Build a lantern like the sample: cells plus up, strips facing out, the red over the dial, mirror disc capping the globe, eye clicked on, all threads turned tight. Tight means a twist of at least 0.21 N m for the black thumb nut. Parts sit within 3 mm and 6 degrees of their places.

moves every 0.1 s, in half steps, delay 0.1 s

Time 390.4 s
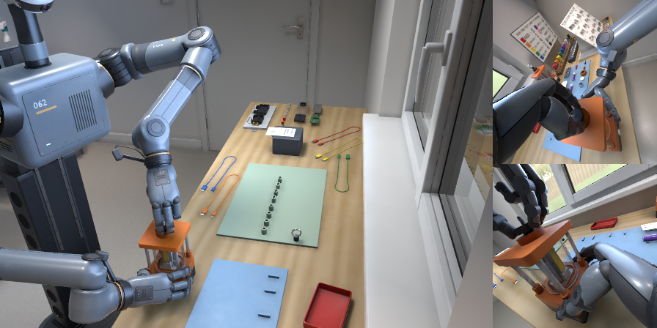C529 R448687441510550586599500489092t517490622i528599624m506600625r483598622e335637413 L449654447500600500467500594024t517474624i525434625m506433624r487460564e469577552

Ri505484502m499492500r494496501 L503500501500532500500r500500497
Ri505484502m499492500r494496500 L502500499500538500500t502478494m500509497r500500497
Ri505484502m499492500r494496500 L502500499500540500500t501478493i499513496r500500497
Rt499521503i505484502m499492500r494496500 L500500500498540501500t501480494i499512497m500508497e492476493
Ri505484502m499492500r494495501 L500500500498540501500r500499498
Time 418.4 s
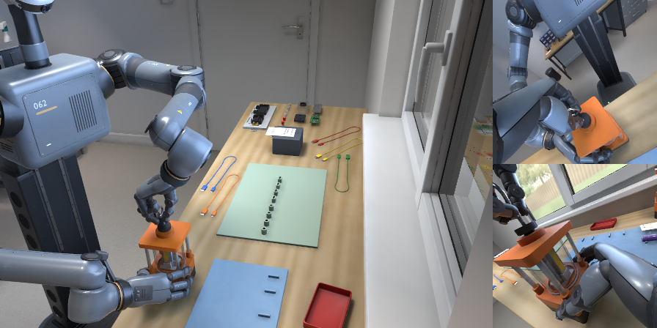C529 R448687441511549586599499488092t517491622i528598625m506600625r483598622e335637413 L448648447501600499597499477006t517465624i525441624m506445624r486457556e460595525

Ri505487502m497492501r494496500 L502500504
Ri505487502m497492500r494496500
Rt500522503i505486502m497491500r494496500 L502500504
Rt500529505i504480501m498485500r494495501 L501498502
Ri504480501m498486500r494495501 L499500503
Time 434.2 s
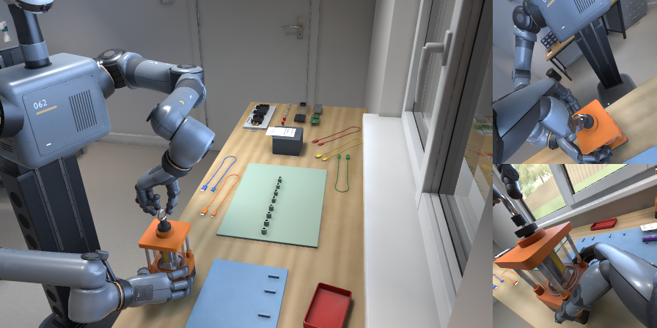C529 R448687441510549586599500489094t517486621i528593624m506602625r483601622e335636413 L449642447500600500597500477017t517470623i525437624m506436625r487460566e459594524

Rt500489495i502523494m500511496r499511496
Rt500493496i502523491m500509496r499509496
Rt500499499i502514493
R500498500t500503501i501505497
Ri500500499m500501500
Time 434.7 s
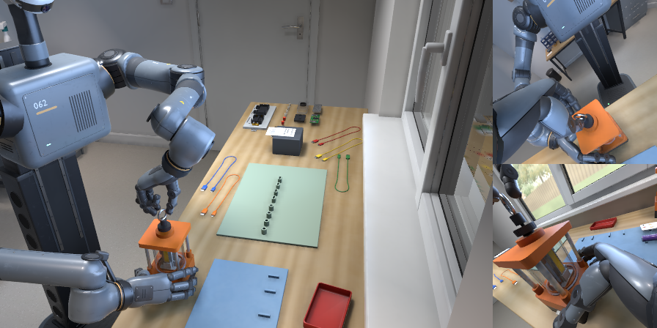C529 R448687441510549586599500488096t517478617i530617619m506614621r481613618e335636413 L449642447500600500597500477017t517470623i525437624m506436625r487460566e459594524

Rt500502501i500499500
hold
hold
R498492487t500499500i500502498m500501499r500502499 L501486502t500504500i500496500m500496500
R496484473i500502498 L500470504t500507500i501493500m500494500
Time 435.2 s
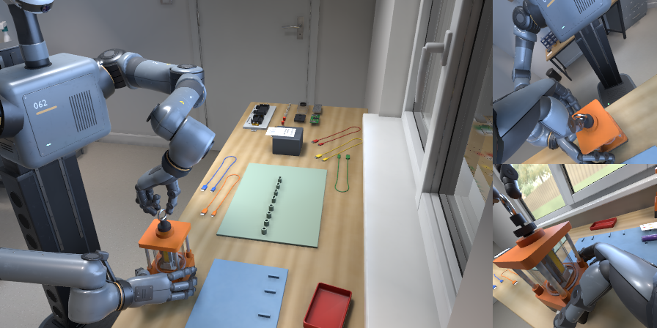C529 R448687441510549586599500488096t517480618i530612621m506614621r481613617e335636413 L449642447500600500597500477017t517470623i525436624m506436625r487460566e459594524

R494470456i500502498r500501499 L495448513
R493462444i500503498 L491432527e515468531
R493454439i500504497 L483428548e525466548
R493450439 L478436569501500502500e531470565
R494444443 L474452584
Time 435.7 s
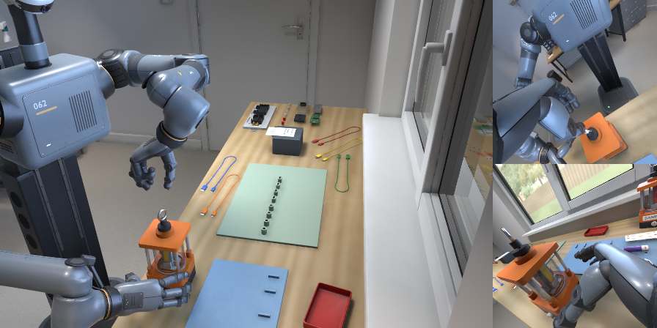C529 R446677427510549586599500488096t517479618i530610622m506615620r481615616e334633411 L447626455501600500597499477030t516477623i526430624m506430625r487460566e463588530

R494444447 L473466591
R493440454 L472480589
R495438458 L473490582
R497448470e499472489 L480496563
R498462483 L488498539
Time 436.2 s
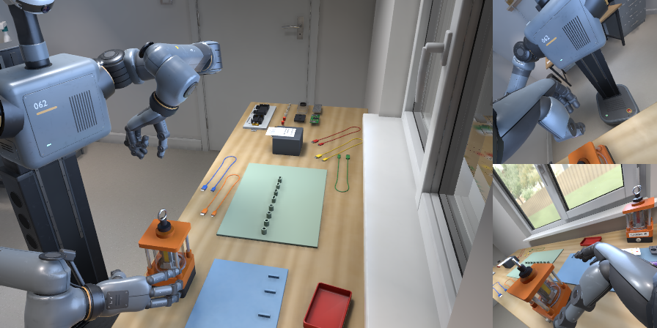C529 R445662414510550586599500488096t517479618i530610622m506615620r481615616e334626408 L440620477501600499597499477030t516477623i526430624m506430625r487460566e470585552

R498482492 L494502519
hold
R500500500
hold
hold
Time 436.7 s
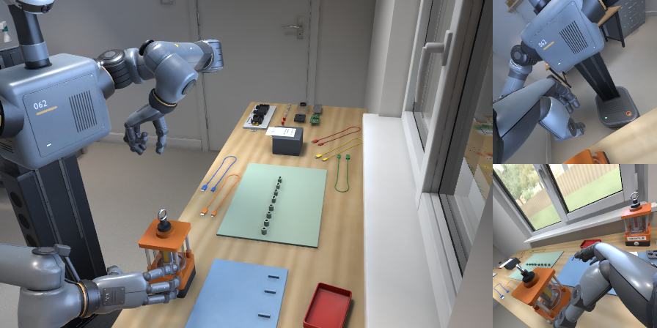C529 R445658413510549586599500489096t517479618i530610622m506615620r481615616e334623406 L439620481500600500597500477030t516477623i526430624m506430625r487460566e471585557

hold
hold
hold
hold
hold
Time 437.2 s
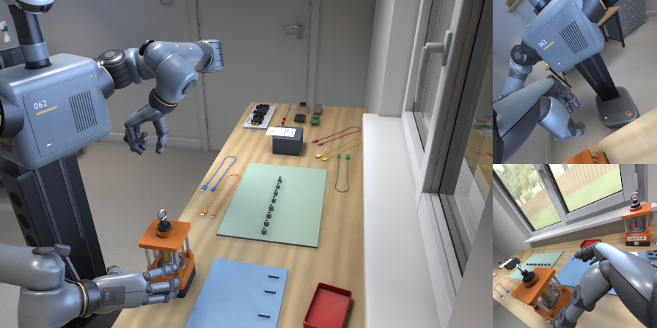C529 R445658413510549586599500488096t517479618i530610622m506615620r481615616e334623406 L439620481500600500597500477030t516477623i526430624m506430625r487460566e471585557

hold
hold
hold
hold
hold
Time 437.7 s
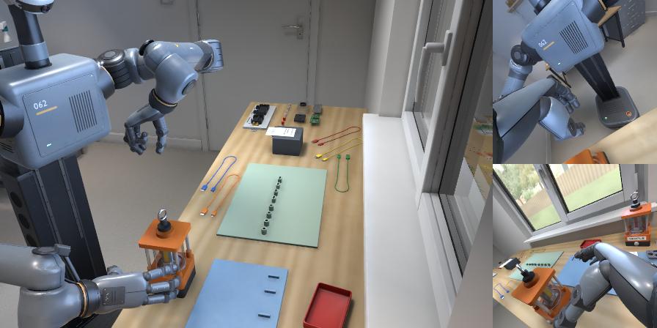C529 R445658413510549586599500488096t517479618i530610622m506615620r481615616e334623406 L439620481500600500597500477030t516477623i526430624m506430625r487460566e471585557

done
